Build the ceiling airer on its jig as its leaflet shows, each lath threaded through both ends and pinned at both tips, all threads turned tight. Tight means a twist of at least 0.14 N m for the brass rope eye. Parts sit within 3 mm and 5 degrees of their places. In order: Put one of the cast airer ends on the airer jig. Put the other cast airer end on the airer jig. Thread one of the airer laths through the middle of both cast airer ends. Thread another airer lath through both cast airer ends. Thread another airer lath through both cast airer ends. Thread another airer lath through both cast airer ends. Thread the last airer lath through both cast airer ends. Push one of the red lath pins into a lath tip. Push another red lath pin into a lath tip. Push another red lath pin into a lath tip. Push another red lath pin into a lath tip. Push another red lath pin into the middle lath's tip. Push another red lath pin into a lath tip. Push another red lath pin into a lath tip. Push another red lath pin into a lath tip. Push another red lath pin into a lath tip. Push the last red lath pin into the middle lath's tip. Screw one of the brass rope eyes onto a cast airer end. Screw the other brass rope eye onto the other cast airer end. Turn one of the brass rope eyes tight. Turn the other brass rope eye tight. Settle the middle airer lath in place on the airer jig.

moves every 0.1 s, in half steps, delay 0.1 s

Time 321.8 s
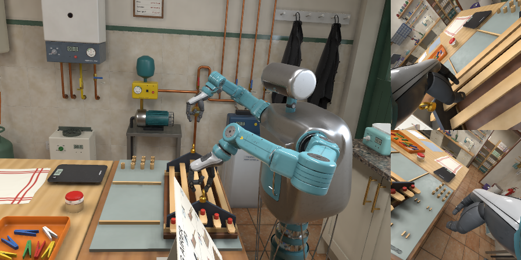C518 R506610631502598483400500492012t515528625i516566625m507543575e570590696 L512632495500600500600500508014t515474624i515433625m506457574e580585438

L500532500
L500522500
L500512500
hold
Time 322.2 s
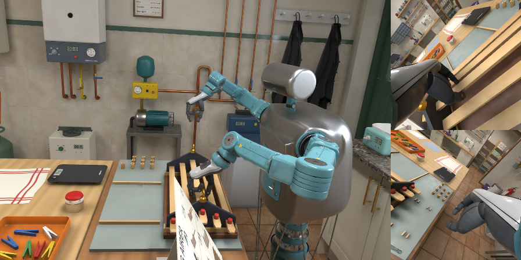C518 R506610631502598483400500492012t515528625i516566625m507543575e570590696 L511638496500600500600500508014t515474624i515433625m506457574e579588438

hold
Lt500497500i499503500
Lt500496499i500504499
Lt501485496i502515496m500500498
Lt500497499i500503499m500499500
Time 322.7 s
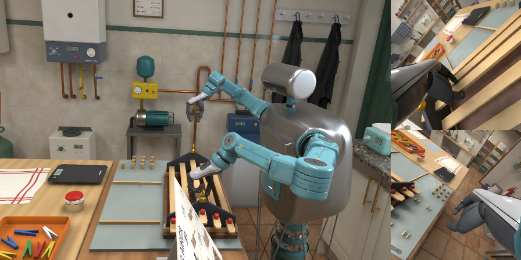C518 R506610631502598483400500492012t515528625i516566625m507543575e570590696 L511638496500600500600500508010t515471624i515436625m506457574e579588438

Lt501490497i501511497m500500498
Lt502481494i503519493m500500497
Lt502477492i504523491
L500500503i504521492m500500497
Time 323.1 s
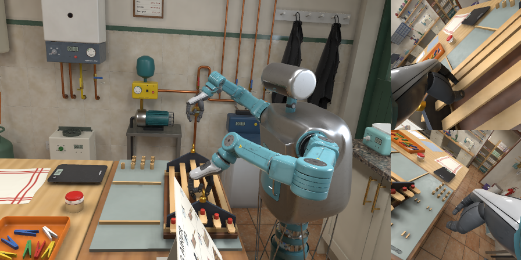C518 R506610631502598483400500492012t515528625i516566625m507543575e570590696 L511638496500600500600500508007t515469623i515438625m506456571e579588438

L501500504t502480493i503519493m500500497
Lt502482494i503517494m500500497e498494501
Lt501485496i502515495m500500497
Lt501487496i502513496m500500497
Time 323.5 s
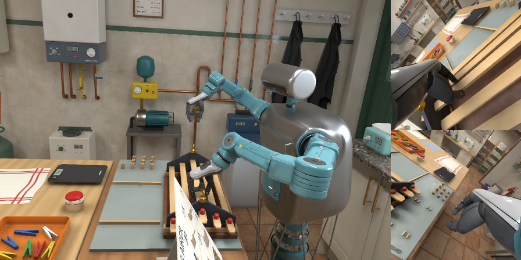C518 R506610631502598483400500492012t515528625i516566625m507543575e570590696 L511638496500600500600500508007t515469623i515438625m506456568e579588438

Lt501489497i502511497m500500497
Lt501490497i501510497m500500497
Lt501491498i501509498m500499498
Lt501492498m500499498
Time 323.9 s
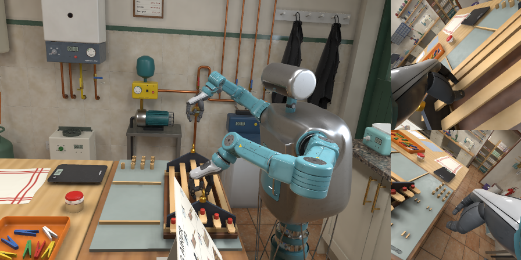C518 R506610631502598483400500492012t515528625i516566625m507543575e570590696 L512638496500600500600500508008t515469624i515437625m507456564e579588438

Lt501493498i501508498
Lt501494499i501506498
Lt500497499i500503499
Lt500499500i500500501m500500501
Lt500501500i500499500
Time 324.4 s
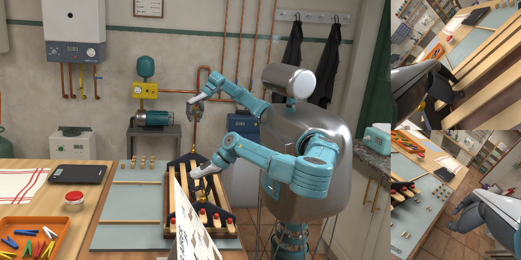C518 R506610631502598483400500492012t515528625i516566625m507543575e570590696 L512638496500600500600500508010t515471624i515436626m507455563e579588438

Lt500501500i500499500
Lt500502500i500498500
Li500498500
hold
Lm500500502
L500490500t500501500i500499500m500501507
L500472500m500500505
L501450504m500500503
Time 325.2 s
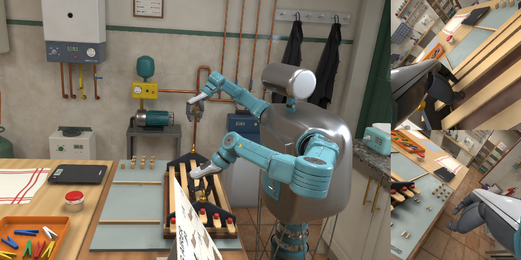C518 R506610631502598483400500492012t515528625i516566625m507543575e570590696 L512637496500600500600500508013t515473624i515433626m507456566e579587438

L505428514m500501504
Re502500499 L514420532e487454515
L524424552m500501504
L531432567
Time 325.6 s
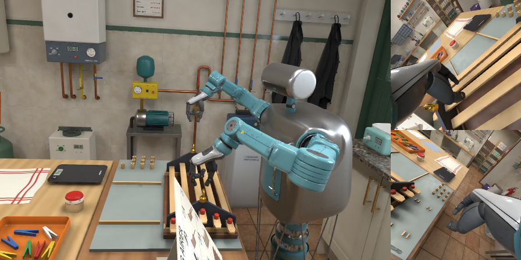C518 R506610631502598483400500492012t515528625i516566625m507543575e570590696 L513624499500600500600500508013t515473624i515433626m507457572e578581439

L533438573m499499502
L530444565
L524456552
L518468537
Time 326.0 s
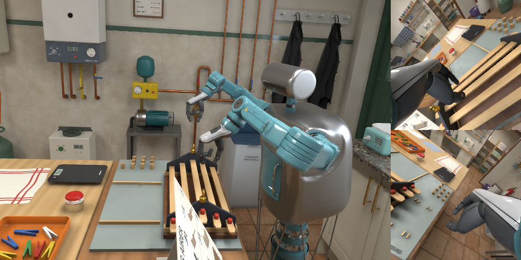C518 R506610631502598483400500492012t515528625i516566625m507543575e570590696 L519611513500600500600500508014t515473624i515433626m506457574e571571447

L510480523
L504490512
hold
hold
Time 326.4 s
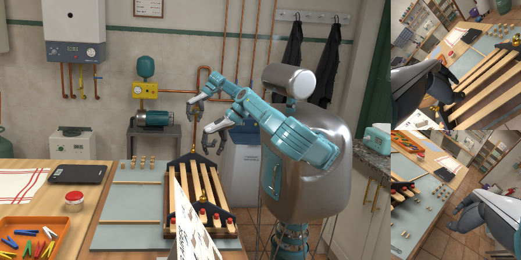C518 R506610631502598483400500492012t515528625i516566625m507543575e570590696 L522606519500600500600500508014t515473624i515433626m506456574e569567451

hold
hold
hold
hold
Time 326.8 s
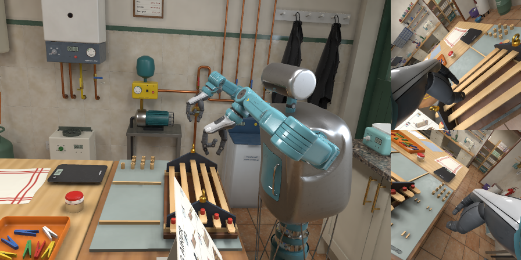C518 R506610631502598483400500492012t515528625i516566625m507543575e570590696 L522606519500600500600500508014t515473624i515433626m506456574e568567451

hold
hold
hold
hold
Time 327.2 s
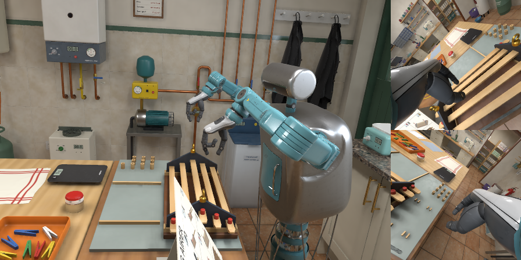C518 R506610631502598483400500492012t515528625i516566625m507543575e570590696 L522606519500600500600500508014t515473624i515433626m506456574e568567451

done
